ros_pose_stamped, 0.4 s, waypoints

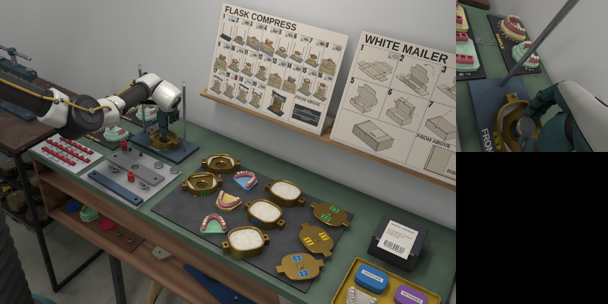R 491 -544 61, 0 0 -100, 98 19 0, 27, tips 15 25 125, 24 67 126, 7 67 125, -10 41 61, -21 40 55. Base. Camera -786 -794 934, 80 2 -59, 5 -100 5
pose: {position: {x: 0.4908, y: -0.5436, z: 0.0612}, orientation: {x: -0.636, y: -0.772, z: 0.000, w: 0.003}}
gripper: {position: 0.0268}
thumb: {thumb_x: 0.0149, thumb_y: 0.0255, thumb_z: 0.1246}
index: {index_x: 0.0238, index_y: 0.0672, index_z: 0.1259}
middle: {middle_x: 0.0066, middle_y: 0.0674, middle_z: 0.1253}
ring: {ring_x: -0.0097, ring_y: 0.0408, ring_z: 0.0605}
little: {little_x: -0.0212, little_y: 0.0402, little_z: 0.0546}
base: {forward: 0.0000, left: 0.0000, turn_left: 0.000}

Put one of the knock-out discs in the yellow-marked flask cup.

pose: {position: {x: 0.4913, y: -0.5430, z: 0.0588}, orientation: {x: -0.636, y: -0.771, z: 0.001, w: 0.003}}
gripper: {position: 0.0118}
thumb: {thumb_x: 0.0156, thumb_y: 0.0316, thumb_z: 0.1232}
index: {index_x: 0.0238, index_y: 0.0622, index_z: 0.1249}
middle: {middle_x: 0.0066, middle_y: 0.0644, middle_z: 0.1243}
ring: {ring_x: -0.0097, ring_y: 0.0418, ring_z: 0.0595}
little: {little_x: -0.0209, little_y: 0.0402, little_z: 0.0544}
base: {forward: 0.0001, left: 0.0001, turn_left: 0.000}
